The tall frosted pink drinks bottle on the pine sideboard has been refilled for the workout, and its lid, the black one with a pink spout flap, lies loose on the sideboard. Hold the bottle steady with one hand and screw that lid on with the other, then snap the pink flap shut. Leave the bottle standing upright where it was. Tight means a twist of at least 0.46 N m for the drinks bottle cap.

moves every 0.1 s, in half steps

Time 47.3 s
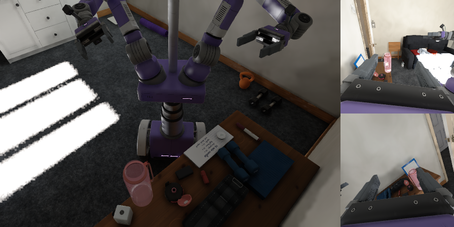C549 R440595404543507410415538463094e428592531 L567595404413507451452514587094e578577495

hold
R500510492500500502500 L493504490497500490500
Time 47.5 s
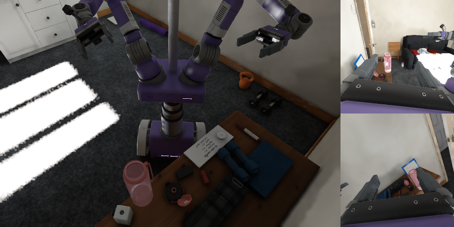C549 R440595404543507410415537463094e428592531 L567595404413508451452514587094e578577495

R501528480500498504500 L481510473491502476500
R502546466502494506500 L464520454484506457500
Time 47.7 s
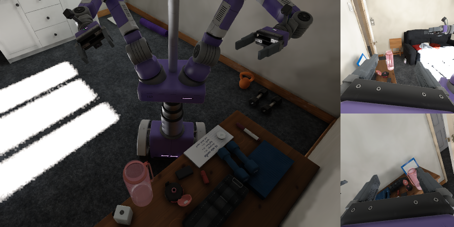C549 R440599401544508410415536462094e426592529 L564596400414516452456524587094e578577494

R500562454501494510500 L453528439479510443500
R501572448501494512500 L448536429477516435500
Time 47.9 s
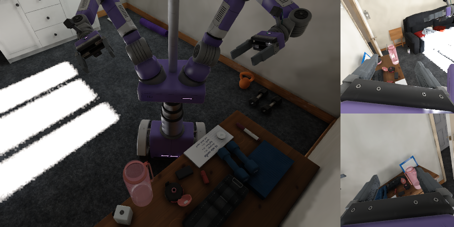C549 R440606396546510412414532460094e421592524 L558600393417532454468540586094e578577490

R505578444501492512500 L444544423476520431500
R505580442501492514500 L442552417478524429500
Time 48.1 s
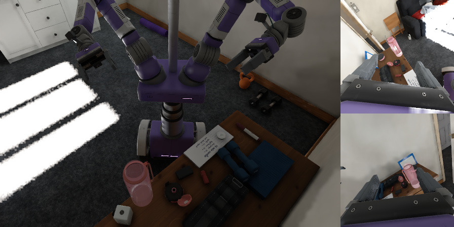C549 R441615390548513413414529457094e416591516 L552605384424549457488554583094e578576484

R505580444501492514500e466494418 L442556415480528431500
R505574448501494512500e478492419 L446556421483528437500
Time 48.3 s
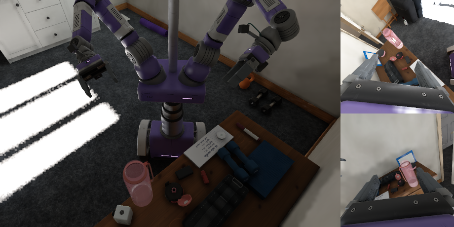C549 R442624383550516415415525454094e412590507 L546611375435565461513560579094e577576474

R506568454501494510500e500480418 L453554431489524447500
R504562460499494510500e516474417 L461552440490522453500
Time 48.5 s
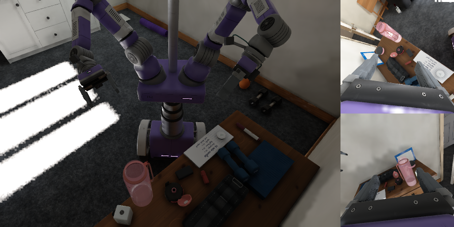C549 R442629380551517416415522453094e412588497 L541616369442573463527560575094e574576466

R504554464499496510500e497496434 L465550446492522460500
R502548466500496508500e456534456 L467550448496520466500
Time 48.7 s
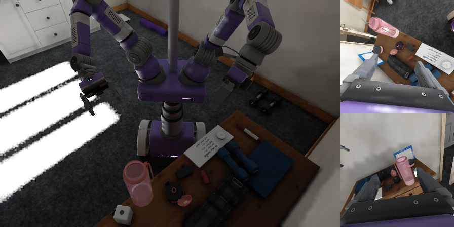C549 R443636375552519417415518451094e412587490 L537623361453582466546555569094e572577458

R502550466500494506500e434558463 L466548452498520468500
R506562460502494508500e434568453 L463558446498522464500
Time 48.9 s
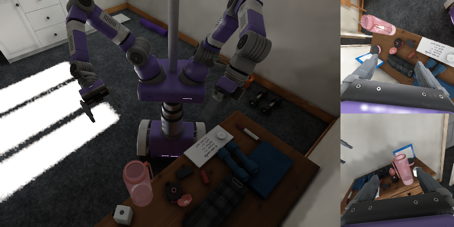C549 R443642371554520418416516448094e404594485 L533628356462587469558549565094e568579450

R513574451501494512500e441574441 L459574434498526458500
R517580447501492512500e449576431 L456584428498526456500
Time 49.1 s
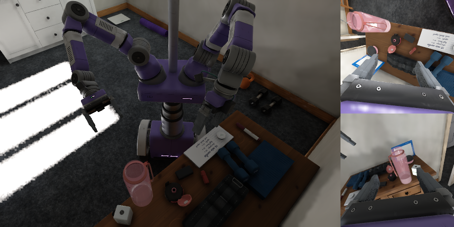C549 R445651365555523420417512446094e397602479 L528637348474592472572538558094e562582440

R517582447501492512500e464574428 L454588429500524460500
R519582449499492512500e474572429 L455590436500522464500
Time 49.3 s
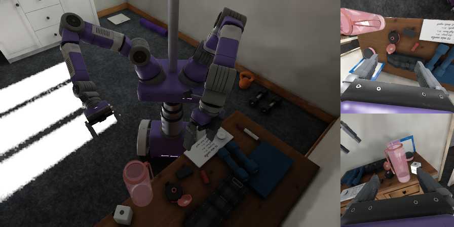C549 R446658360556525421418510444094e393610471 L524645342483595474580529552094e554588430

R521580449499492512500 L461596440502520466500
R525576447499492510500 L463598444502518470500
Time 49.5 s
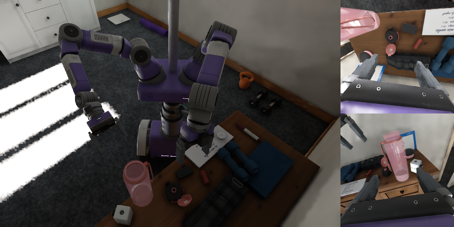C549 R449669353558528424420505441094e391618463 L518658334496597476588515544094e546596421

R529574447500494508500 L465602448501516474500
R533566450500496508500 L466600456499512480500
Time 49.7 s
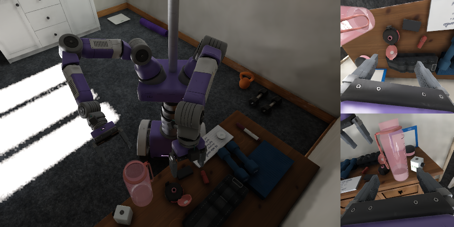C549 R453677347559529425421502439094e391626455 L514669328503597476592506539094e538605414

R533556452500496508500 L472596466499508484500
R532538460 L481580479501504490500
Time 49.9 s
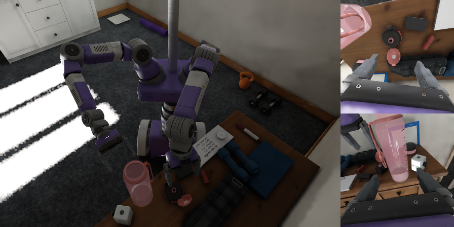C549 R456683342560531426422500437094e392632448 L511680325508597476593501536094e533613410

R526524467 L489562489500502496500
R515510481500500500500 L494536496
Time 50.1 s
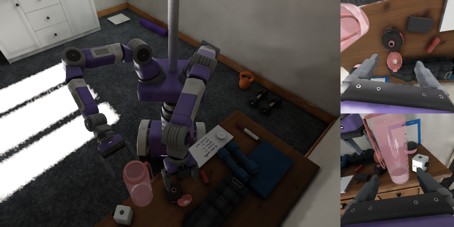C549 R459685339560531426422500437094e394636444 L511685324509597476593500536094e531618408

R506502492
hold
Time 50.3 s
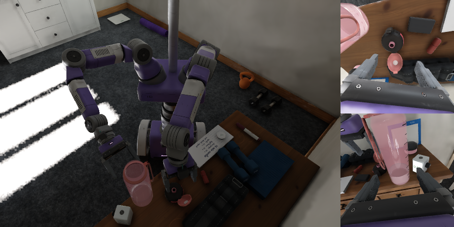C549 R459685338560531426422500437094e394636443 L510686324509597476593500536094e530619408

hold
L490518499500500500493
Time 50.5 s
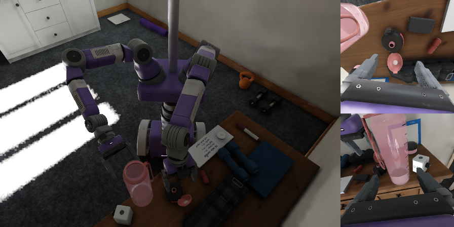C549 R459685338560531426422500437094e394636443 L510686324509597476593500536094e530619408

L480538497
L476554497
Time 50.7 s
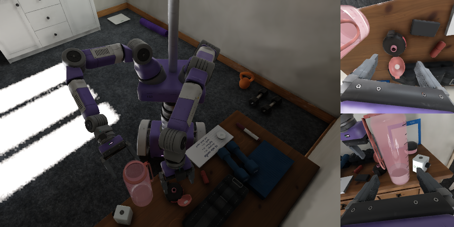C549 R459685338560531426422500437094e394636443 L508692324509597476593500536094e529622407

L480560497
L486564499
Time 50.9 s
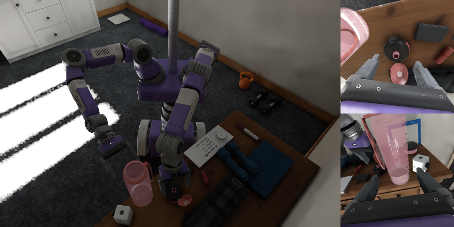C549 R459685338560531426422500437094e394636443 L505699324509597476593500536087e527625406

L492562498
L494554498
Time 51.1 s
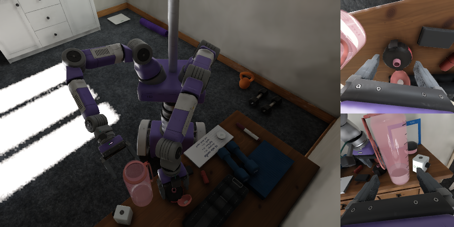C549 R459685338560531426422500437094e394636443 L505704324509597476593500536087e526629405

L498540500
L498520500
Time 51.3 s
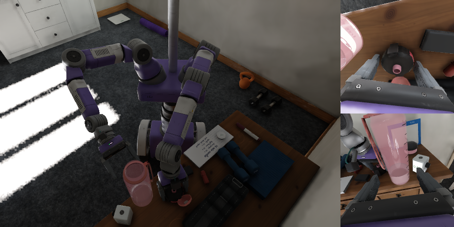C549 R459685338560531426422500437094e394636443 L505709323509597476593500536087e526632405

hold
L500500500
L500500500500500500460
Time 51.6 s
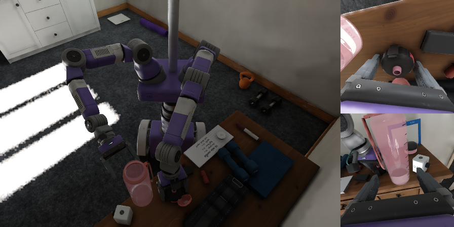C549 R459685338560531426422500437094e394636443 L504710323509597476593500536087e526632405

L500498500500500500460
L500498500500500500460
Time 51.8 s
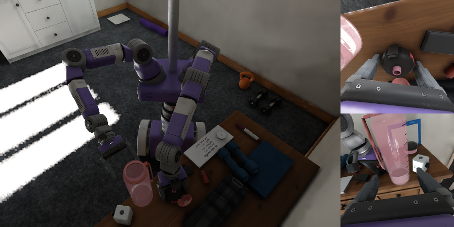C549 R459685338560531426422500437094e394636443 L505709323509597476593500536082e525632405

L500500500500500500460
L500500500500500500490
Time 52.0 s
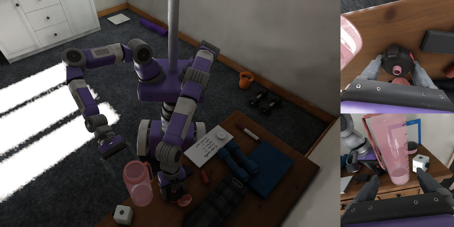C549 R459685338560531426422500437094e394636443 L505709323509597476593500536072e526632405

L500500500500500500490
L500500500500500500490
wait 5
R491488514 L500474502500498500500
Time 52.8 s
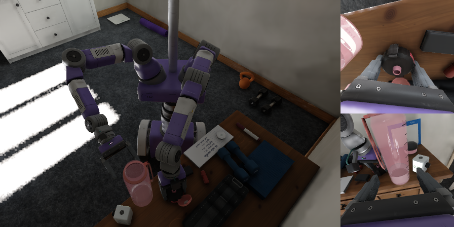C549 R459685338560531426422500437094e394636443 L505709324509597476593500536072e526632405

R481476525 L502446506500494500500
R474460537500502500500 L507418516500482500500
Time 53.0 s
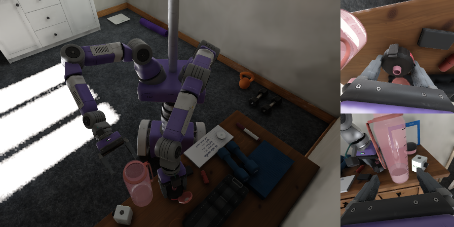C549 R457682342560531426422500437094e393633446 L505701324510597476592500540072e526628406

R474448543 L515404527500470500500
R472440547500504500500 L522394541500454500500
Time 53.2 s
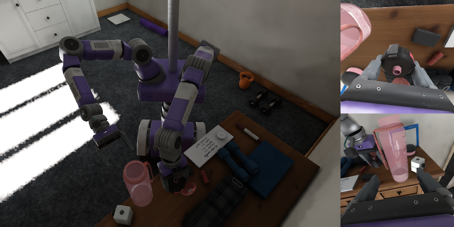C549 R453675347559531425421500438094e392627451 L507690328513597478585501552072e526621408

R471434549500506500500 L527394553502440500500
R471432549500506500500e513420563 L531398564502426498500
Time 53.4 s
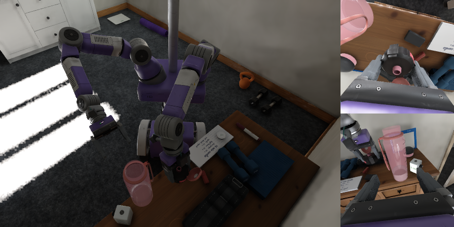C549 R450668352557531424420500440094e391620459 L510678334518597482570500572072e526612413

R474430547500504500500e527412559 L534404570502416498500
R474428547500506500500e535414562 L534410574500412500500
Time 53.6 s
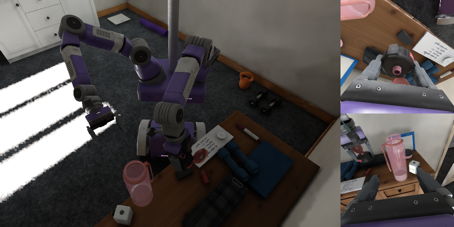C549 R448662356556531423419500442094e394610465 L513670340522597487550500587072e526605417

R474426547500506500500 L532416574500408500500
R476426545500506500500 L530422574502406498500
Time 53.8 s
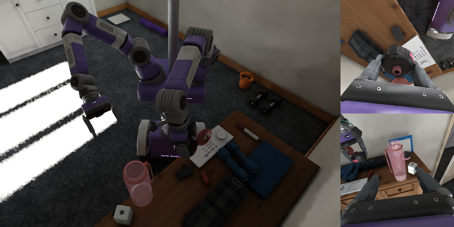C549 R444652363553531421417500444094e399600473 L517659350525597497509501600072e527599422

R478430543500506500500 L529428568502408498500
R480436539500506500500 L523438557500418500500
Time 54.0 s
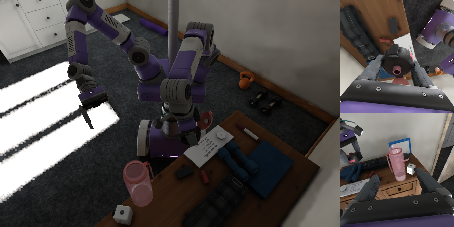C549 R442644368551531420415500447094e408591479 L520651357525597506475500597072e528596425

R482442535e599426525 L518446547500430500500
R484448531500504498500 L516452541502436500500
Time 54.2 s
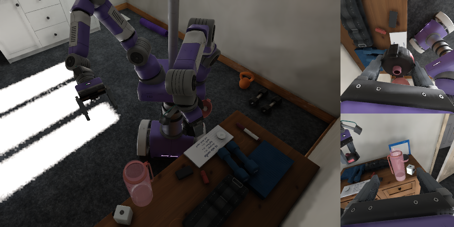C549 R440638372550532419415500448094e419582482 L522645363522597512451500587072e529593427

R487454525e650434472 L512458535502438500500
R489456523498504500500e632458467 L512458531500442500500
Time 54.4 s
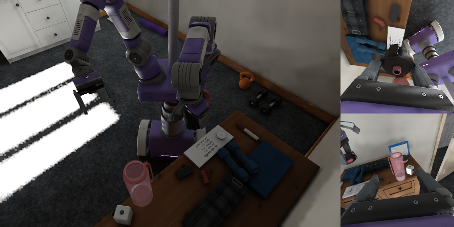C549 R438633375548532419414501449094e436575478 L523641366519597518432500573072e530592428

R487454523498504500500 L509460528500446500500
R485456525498504500500 L505464524500452500500
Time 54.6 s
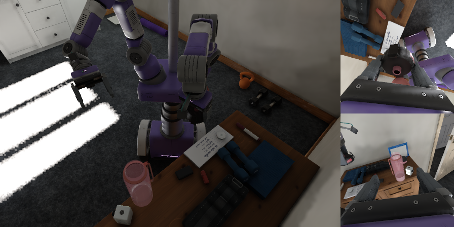C549 R437630377547532418413501450094e448572476 L524637369516597520421500562072e531590429

R489466517 L503474514502464498500
R496484508 L502488506
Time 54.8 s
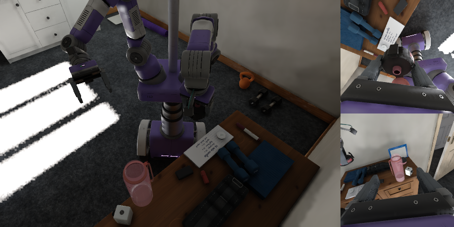C549 R436625379546531417413500451094e453571476 L525634371513597523413500548072e532590429

L500500500500496500500
hold
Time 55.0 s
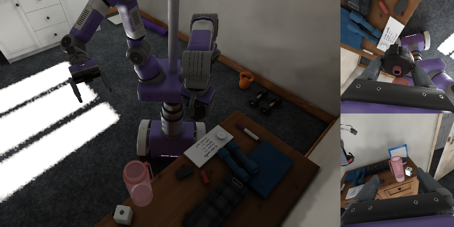C549 R436625379546531417413500451094e454571476 L525634371512597523412500548072e532590429

R500500500
R508504492500504500500
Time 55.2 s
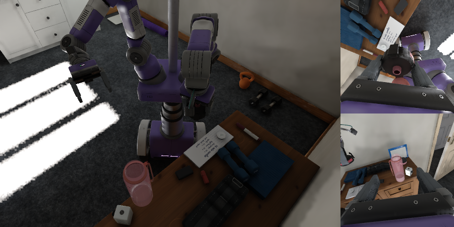C549 R436625379546531417412500452094e453571476 L525634371512597523412500548072e532590430

R525512479500512500500
R542524466500520500500
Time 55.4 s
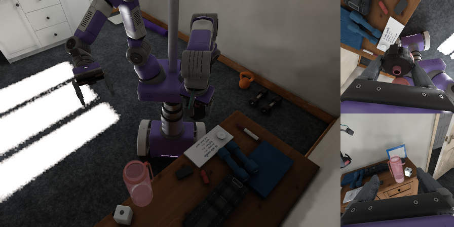C549 R438627377543531415411500455094e456571476 L524634371513597523412500548072e532590430

R554538455500526500500
R557552447500524500500
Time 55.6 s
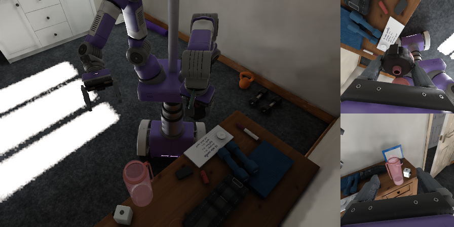C549 R446632370533531411406500466094e460571475 L525634371512597523412500548072e532590430

R553564443500518502500e523510451
R547572440500510502500e538522418
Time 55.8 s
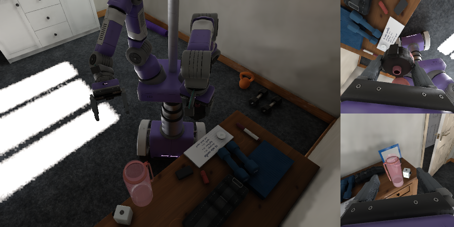C549 R452639364528531409404500471094e463572469 L524634371513597523412500548072e532590430

R539582442500502500500e546536392
R529588443500492500500e534550380
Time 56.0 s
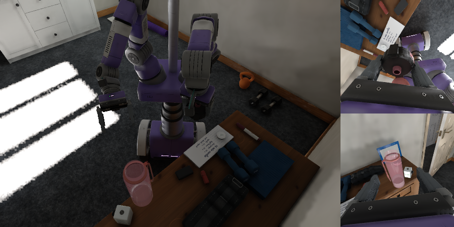C549 R456649358528531409404500470094e468576458 L525634371512597523412500548072e532590430

R517594445500482500500e517566375
R509596448500474500500e498578376
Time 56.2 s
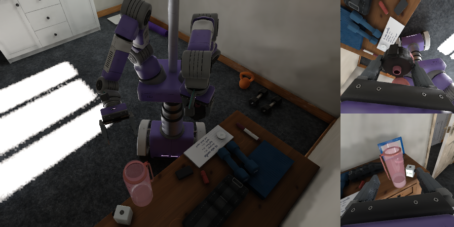C549 R457659352535531412407500463094e470583444 L525634371512597523412500548072e532590430

R504598452500470500500e482588383
R500594456500468498500e471596396
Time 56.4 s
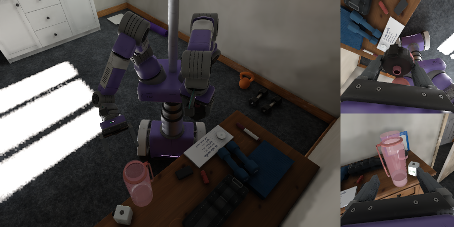C549 R458670346545531416412500453094e468592431 L525634371512597523412500548072e532590430

R500590460500466498500e467598412
R502576464500472500500e469586434
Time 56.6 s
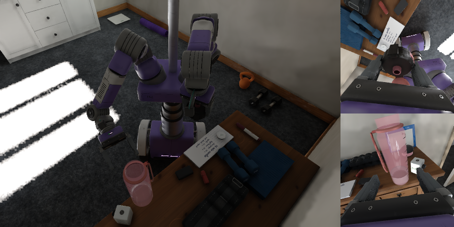C549 R458680342555531423418500442094e465603421 L525634370512597523412500548072e532590430

R508556470500482500500e482564457
R511534479500490500500
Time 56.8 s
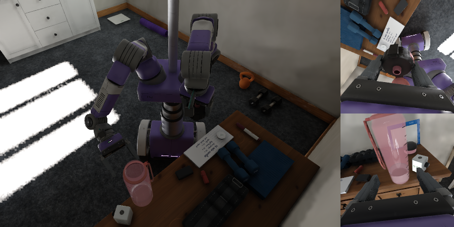C549 R459685339560531426422501437094e463610416 L525634371512597523412500548072e532590430

hold
R500502498
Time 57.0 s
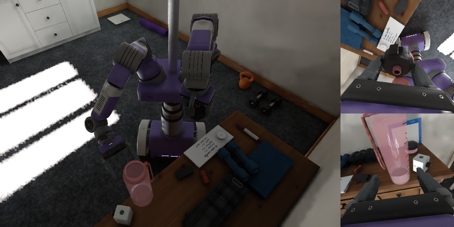C549 R460686338560531426423500437094e462612415 L525634371512597523412500548072e532590430

hold
hold
R513498483
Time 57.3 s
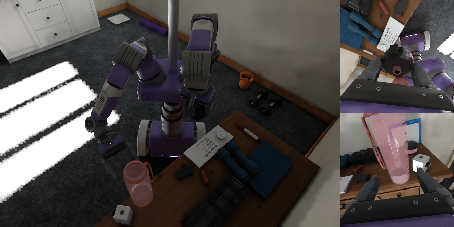C549 R459686338560531426422500437094e462612415 L525634371512597523412500548072e532590430

R528498463
R538500454
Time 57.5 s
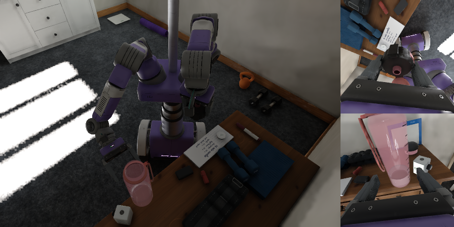C549 R462685334560531426422500437094e464613415 L525634371512597523412500548072e532590430

R541500450
R541498448e522522491
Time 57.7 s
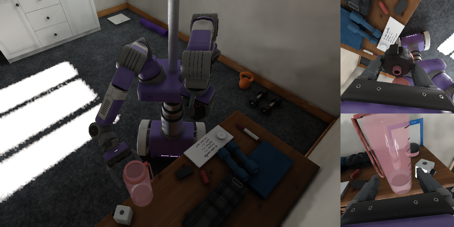C549 R467685328560531426422500437094e465615414 L525634371512597523412500548072e532590430

R541498450e524524491
R536500458
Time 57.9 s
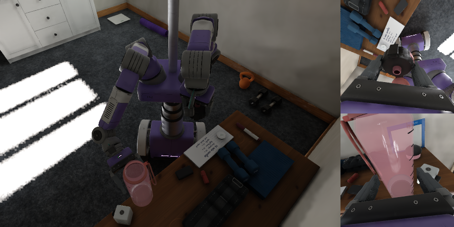C549 R471685323560531426423500437094e468618413 L525634371512597523412500548072e532590430

R528500467
R513500483
